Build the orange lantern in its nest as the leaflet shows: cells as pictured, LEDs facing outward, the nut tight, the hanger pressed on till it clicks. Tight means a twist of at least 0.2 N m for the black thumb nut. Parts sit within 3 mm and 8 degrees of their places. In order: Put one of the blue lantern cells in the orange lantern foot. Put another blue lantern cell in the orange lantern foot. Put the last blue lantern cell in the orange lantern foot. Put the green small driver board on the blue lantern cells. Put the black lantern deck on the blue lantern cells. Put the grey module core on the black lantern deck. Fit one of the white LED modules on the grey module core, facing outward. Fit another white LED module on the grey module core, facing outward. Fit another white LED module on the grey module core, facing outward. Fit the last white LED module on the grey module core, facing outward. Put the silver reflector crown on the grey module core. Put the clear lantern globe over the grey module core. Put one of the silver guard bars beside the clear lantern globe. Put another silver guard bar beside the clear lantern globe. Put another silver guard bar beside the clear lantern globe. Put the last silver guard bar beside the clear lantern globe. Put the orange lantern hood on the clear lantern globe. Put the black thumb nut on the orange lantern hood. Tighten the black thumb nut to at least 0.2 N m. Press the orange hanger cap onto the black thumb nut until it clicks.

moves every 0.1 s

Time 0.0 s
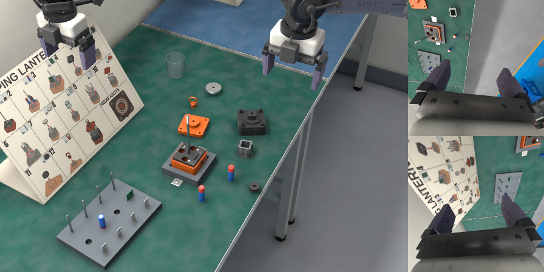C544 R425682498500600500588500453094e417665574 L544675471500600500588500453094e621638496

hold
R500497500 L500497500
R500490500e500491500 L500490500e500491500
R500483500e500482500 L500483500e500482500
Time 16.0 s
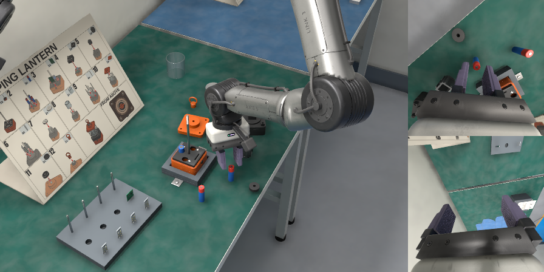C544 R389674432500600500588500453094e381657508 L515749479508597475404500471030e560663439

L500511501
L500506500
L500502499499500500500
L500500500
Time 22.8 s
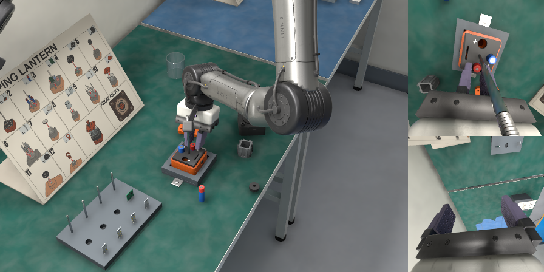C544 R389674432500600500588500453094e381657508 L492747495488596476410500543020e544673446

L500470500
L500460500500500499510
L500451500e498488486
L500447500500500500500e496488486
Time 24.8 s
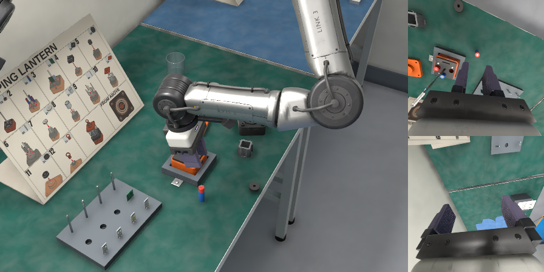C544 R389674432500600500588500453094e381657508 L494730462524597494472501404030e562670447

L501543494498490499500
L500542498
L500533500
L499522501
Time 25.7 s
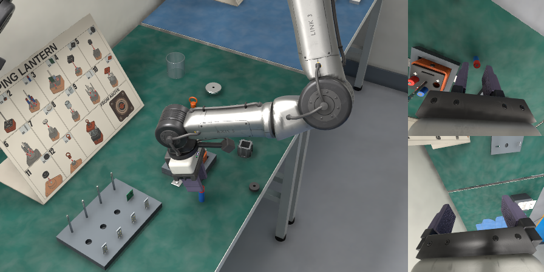C544 R389674432500600500588500453094e381657508 L495747462525597494477500403030e559675452

L500505499
L500510499
L500512500
L500510501
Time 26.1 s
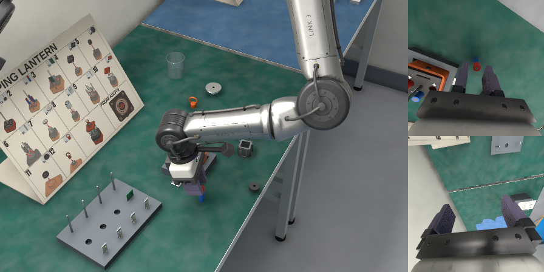C544 R389674432500600500588500453094e381657508 L495750461525597494477500403030e558675453

L500506500
hold
hold
L500500500500500500479
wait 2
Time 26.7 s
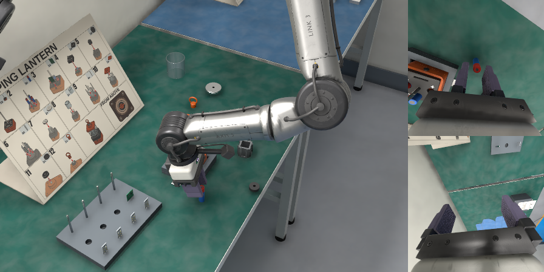C544 R389674432500600500588500453094e381657508 L494752461525597494477500403030e558676453

hold
hold
hold
hold
hold
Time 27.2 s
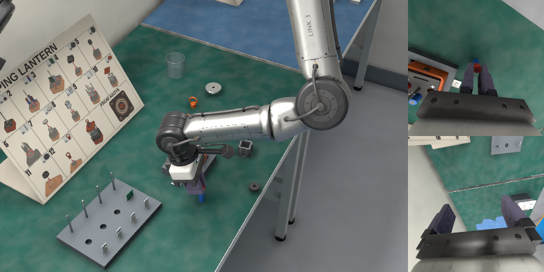C544 R389674432500600500588500453094e381657508 L494752461525597494477500403013e558676453

L500492500500500500506
L500484501499498500500
L499478503499493501500
L497478507500488502500
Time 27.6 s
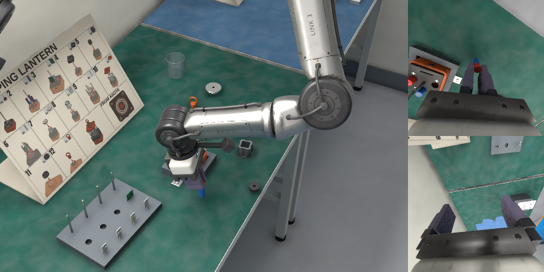C544 R389674432500600500588500453094e381657508 L494746462525597494481499402013e559675453

L496481509500484502500
L496486510500481502500
L495488512500476502500
L493489516500471503500e503508513
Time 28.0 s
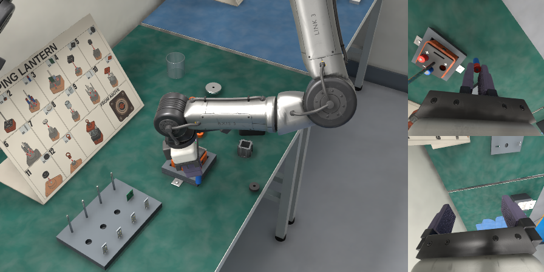C544 R389674432500600500588500453094e381657508 L493740465523597500504499400013e561677456

L492491519500465502500
L491493521501460501500
L491495523502458500500
L490496523502458499500
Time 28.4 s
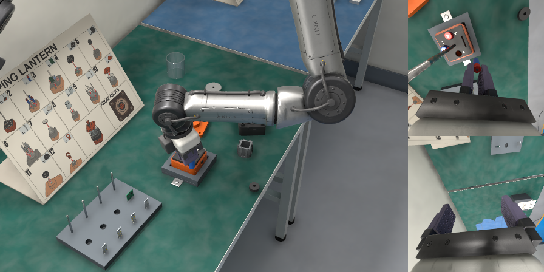C544 R389674432500600500588500453094e381657508 L489736473518598511553500415013e562682465

L491498520502462498500
L493501516502468498500
L496505511502479498500
L498507506501489499500
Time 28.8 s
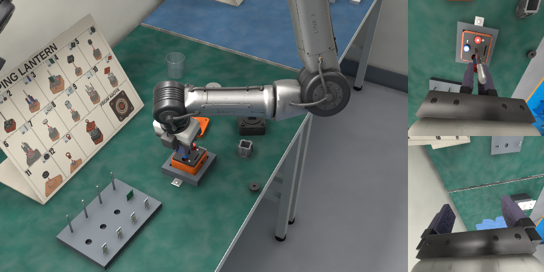C544 R389674432500600500588500453094e381657508 L486736481511597522589500454013e562686476

L499505502500495499500
hold
hold
L500500500
hold
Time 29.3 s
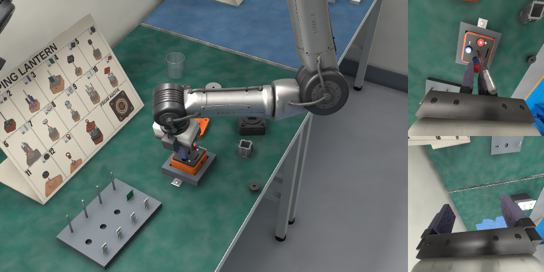C544 R389674432500600500588500453094e381657508 L486738482511597523591500458013e562687478

L500503500
L500505500
L500507501
L500506501
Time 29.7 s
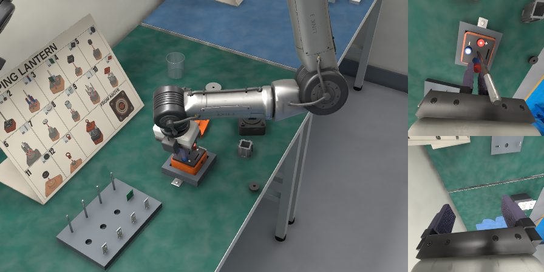C544 R389674432500600500588500453094e381657508 L486740482511597523591499458013e561687478

L500504500
hold
hold
hold
L500505500
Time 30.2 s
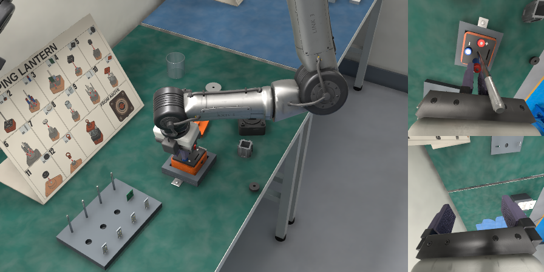C544 R389674432500600500588500453094e381657508 L486741482511597523591500458013e561687478

L500511500
L500515500
L500515500
L500514500
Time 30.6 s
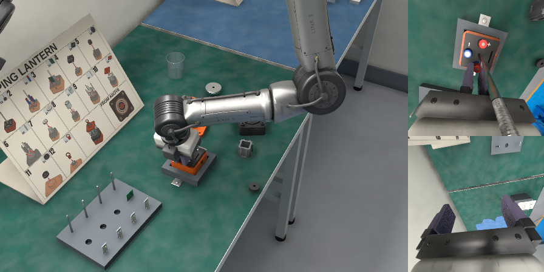C544 R389674432500600500588500453094e381657508 L486747482511597523591500458013e560687479

L500511500
hold
L500502500
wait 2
L500501500500500500510
L500501500500500500507
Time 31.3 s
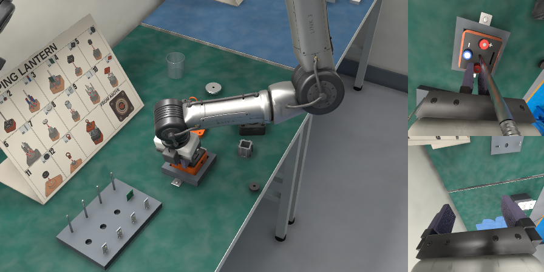C544 R389674432500600500588500453094e381657508 L485748482511597523591500458013e560688479

hold
hold
hold
hold
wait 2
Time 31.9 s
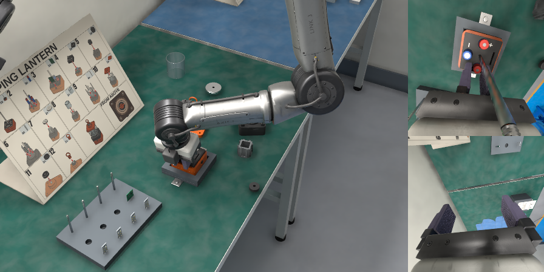C544 R389674432500600500588500453094e381657508 L485749482511597523591500458020e560688479

L500493500
L499485499500498500500
L495482496499492500500e501499497
L490484492498486500517
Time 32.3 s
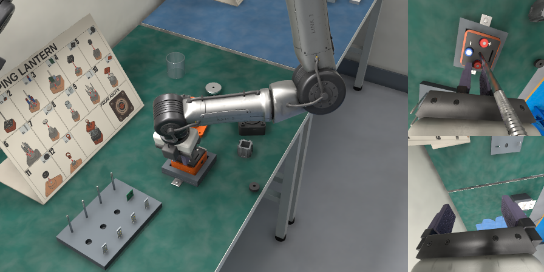C544 R389674432500600500588500453094e381657508 L485744481510597523592499462020e560687479

L486489489497482500500
L484494488497479500500
L479499485497472501500
L475502481497466501500
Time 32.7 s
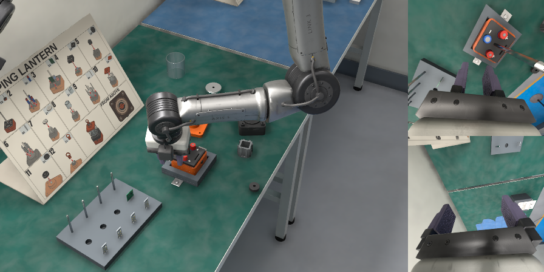C544 R389674432500600500588500453094e381657508 L479741477504598521599499486032e557689482

L470505478498460501500
L468508476499457502500
L468509475501457502500
L470510476502459502500e471505515
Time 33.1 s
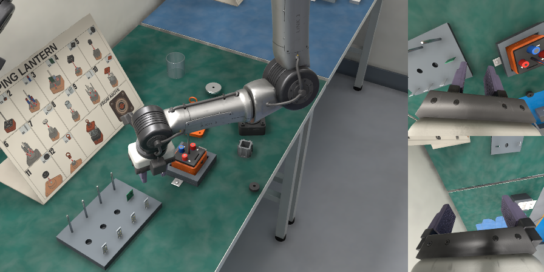C544 R389674432500600500588500453094e381657508 L467743467491598518590500543037e545692489

L474509480502464503500e475503512
L479508484502471503500
L487509490502481502500
L492509494501489501500
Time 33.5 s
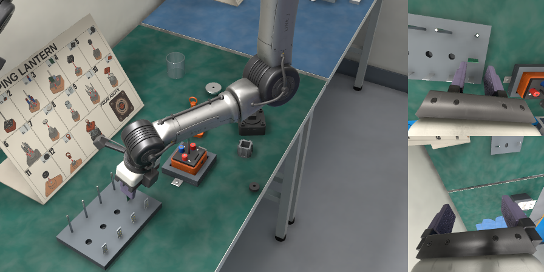C544 R389674432500600500588500453094e381657508 L457748459479597515559500581037e536693493

L497506497
L499502499
hold
hold
L500505500
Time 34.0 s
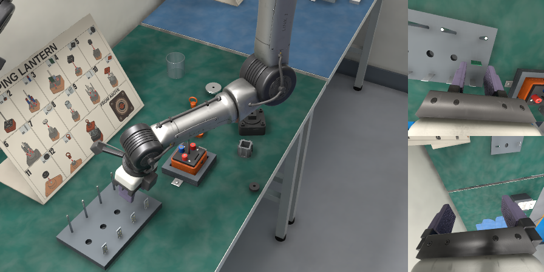C544 R389674432500600500588500453094e381657508 L456749459478597514555500583037e535693494

L501511500
L501513500
L500511500
L499507500
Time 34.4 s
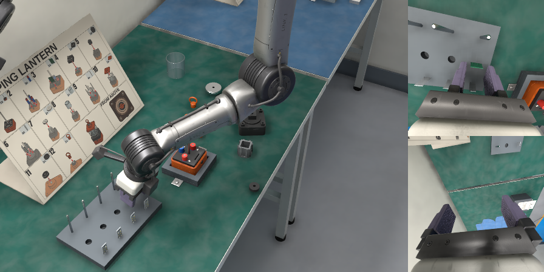C544 R389674432500600500588500453094e381657508 L456753459478597514555500583037e534693494

hold
L500500500
L500499500500500500475
hold
L500500500
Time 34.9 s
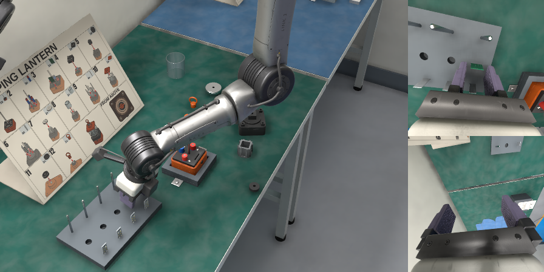C544 R389674432500600500588500453094e381657508 L456754458478597514555500583035e534693494

hold
hold
hold
hold
hold
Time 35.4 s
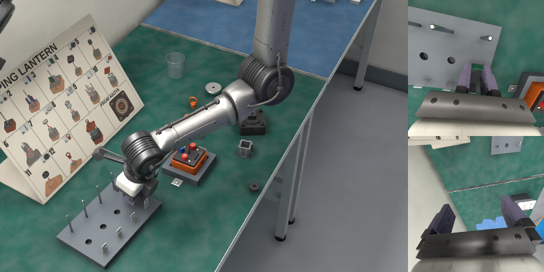C544 R389674432500600500588500453094e381657508 L456754458478597514555500583022e534693494

L500493500
L500484500
L500472500
L503465501
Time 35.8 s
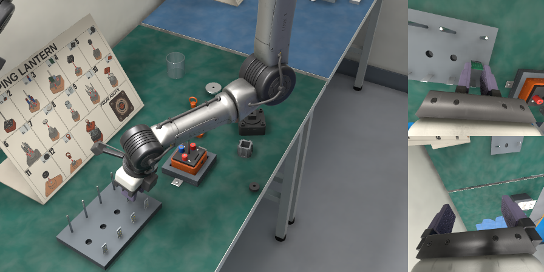C544 R389674432500600500588500453094e381657508 L456748458478597514555500583022e535693494

L517468505500499500500e520500504
L533477509500497500500
L546489513500497500500
L550498515501496500500
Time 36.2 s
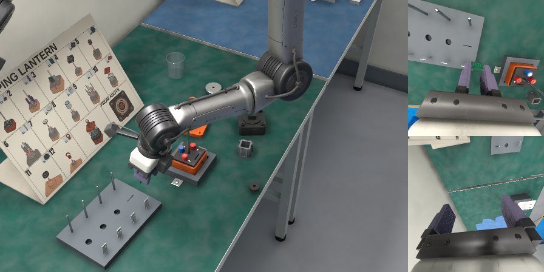C544 R389674432500600500588500453094e381657508 L467738462477597513553501585022e547693499

L550503518501496499500
L549504521500497499500
L545504526500498500500e546487526
L540503531500498500500e543485527
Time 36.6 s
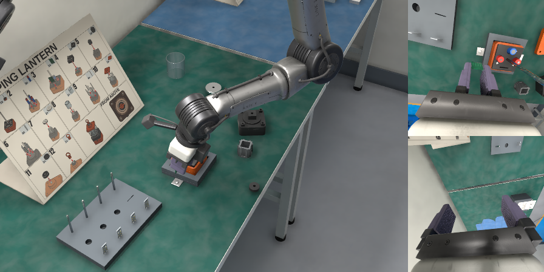C544 R389674432500600500588500453094e381657508 L485739469477597512549500587022e566689510

L530502535500498500500
L519502535
L509505525
L503508512
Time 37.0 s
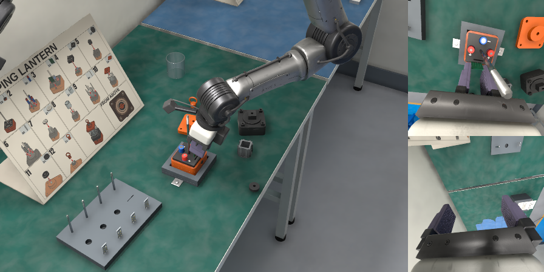C544 R389674432500600500588500453094e381657508 L496740484477597512547500588022e576684520

L501507503
hold
hold
hold
L500501500
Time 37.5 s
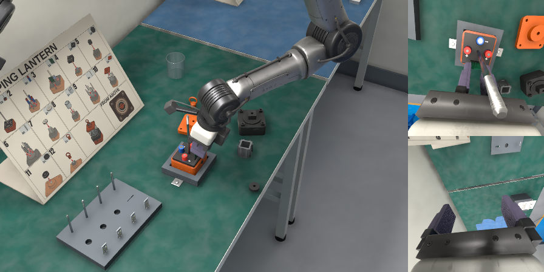C544 R389674432500600500588500453094e381657508 L496742485477597512547500588022e576684521

L500502500
L500503500
L500504500
L500504500
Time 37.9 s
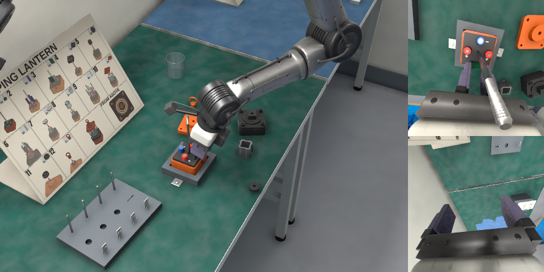C544 R389674432500600500588500453094e381657508 L496743485477597512547500588022e576684521

L500504500
L500503500
hold
hold
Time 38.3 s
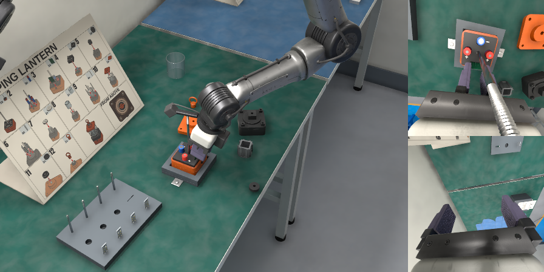C544 R389674432500600500588500453094e381657508 L496744485477597512547500588022e575684521

L500504500
L500509500
L500512500
L500511500
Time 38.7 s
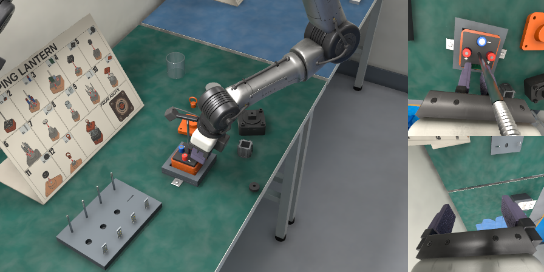C544 R389674432500600500588500453094e381657508 L496748485477597512547500588022e575684521

hold
L500502500
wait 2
L500502500500500499510
L500502500500500499507
hold
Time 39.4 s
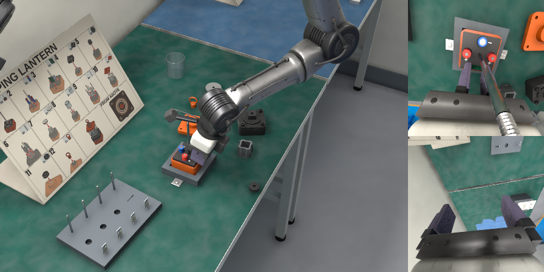C544 R389674432500600500588500453094e381657508 L496748485477597512547500588022e574685521

hold
hold
hold
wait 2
L500492500
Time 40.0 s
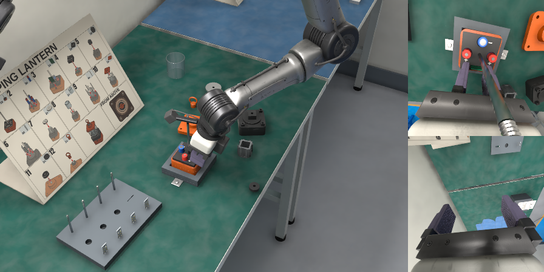C544 R389674432500600500588500453094e381657508 L496749485477597512547500588029e574685521

L502484500e507497499
L510475501e515493500
L520472503500500500540e523488502
L531479507500503500540
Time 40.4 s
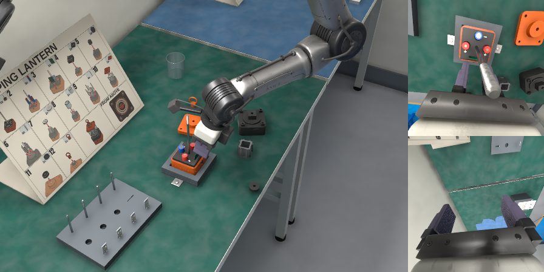C544 R389674432500600500588500453094e381657508 L500740485477597512547500588029e580682521

L538491512501506500540
L536500518501512499540
L528504524502518499540
L523506530503524500540
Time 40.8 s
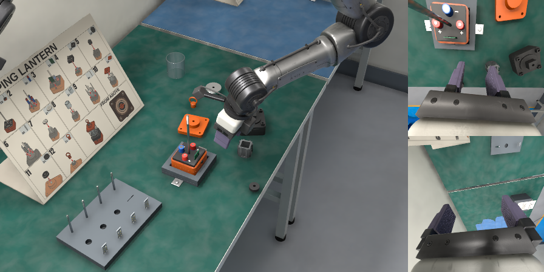C544 R389674432500600500588500453094e381657508 L513738491480597516558499582044e593674521

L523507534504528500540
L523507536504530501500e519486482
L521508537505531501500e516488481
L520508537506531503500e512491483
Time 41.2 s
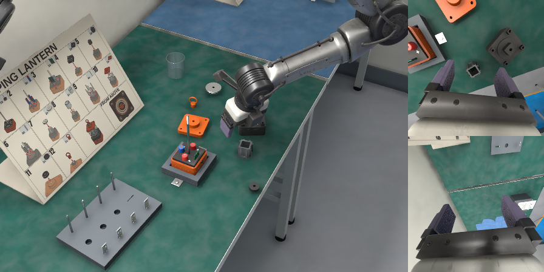C544 R389674432500600500588500453094e381657508 L522740505488595527585496552080e601668515

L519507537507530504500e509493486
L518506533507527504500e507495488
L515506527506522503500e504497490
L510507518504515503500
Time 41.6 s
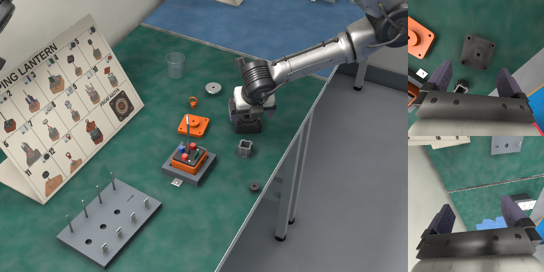C544 R389674432500600500588500453094e381657508 L529743520496592539599498513088e604666510

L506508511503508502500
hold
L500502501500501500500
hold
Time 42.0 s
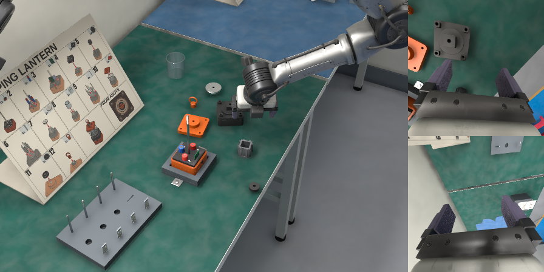C544 R389674432500600500588500453094e381657508 L531746524499591542600500503088e604666509

hold
hold
L499499501499495499500
L496498503498489498500
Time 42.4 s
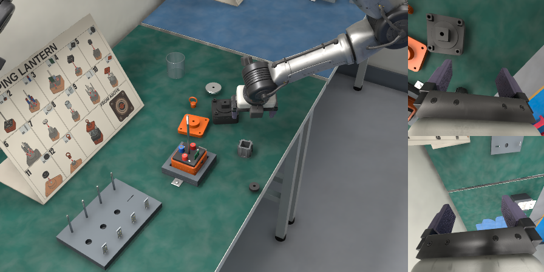C544 R389674432500600500588500453094e381657508 L531746524498591541600500505088e604666510

L493498507496481497500
L490499509494473497500
L488499512493464497500
L485499513493457498500
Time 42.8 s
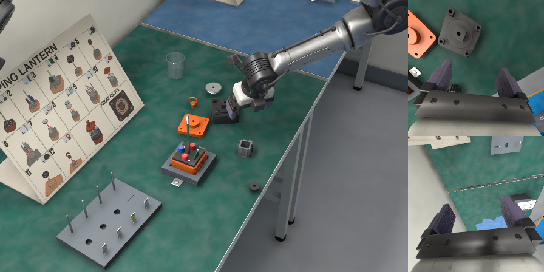C544 R389674432500600500588500453094e381657508 L527745527489594532591497541088e604663524

L484499515494452500500
L483499515496450502500
L484498515499451505500e476474570
L484498514500453507500e472474562
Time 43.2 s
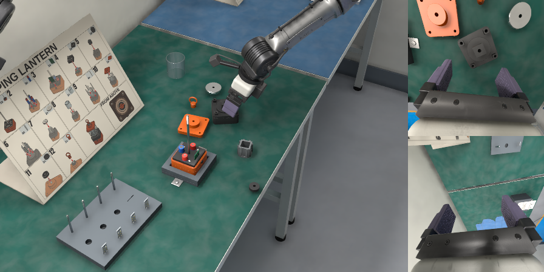C544 R389674432500600500588500453094e381657508 L521745532473595515552501586088e596654553

L486499511501460507500
L489500510502468507500
L493503506502478505500
L496505503501487503500
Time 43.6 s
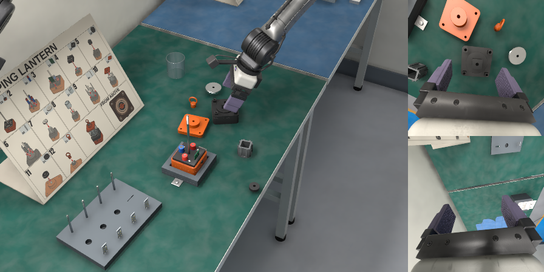C544 R389674432500600500588500453094e381657508 L516745537459591499498501600088e586647569

L497504501
L499502501500499501500
hold
hold
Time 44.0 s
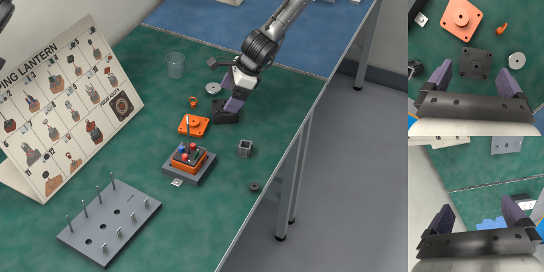C544 R389674432500600500588500453094e381657508 L515746538458591497493500600088e584647570

L500507500
L500514500
L500521500
L500523500
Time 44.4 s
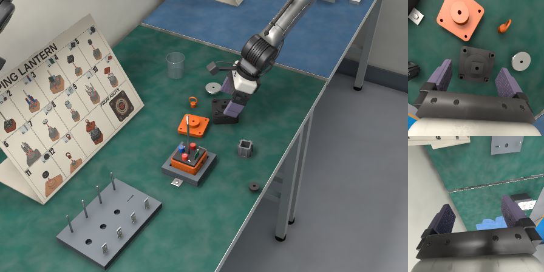C544 R389674432500600500588500453094e381657508 L515751538458591497493500600088e583651569

L500521500501500500500
L500516500
L501509500
hold
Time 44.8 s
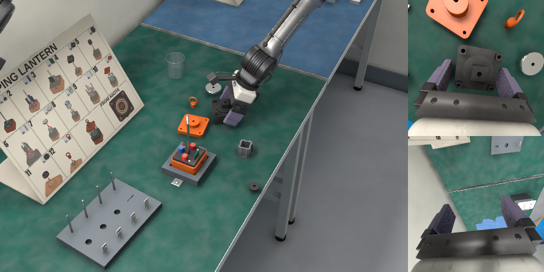C544 R389674432500600500588500453094e381657508 L515758538458591498493500600088e582655566

hold
L500500499500500500478
hold
L500500500
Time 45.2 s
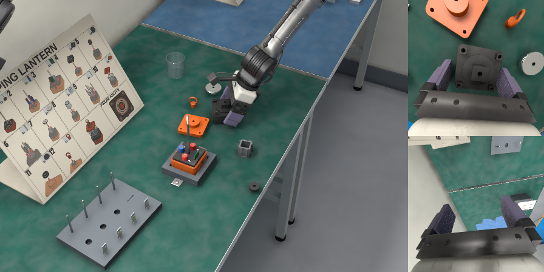C544 R389674432500600500588500453094e381657508 L515758537458591498493500600088e582655566

hold
hold
hold
hold
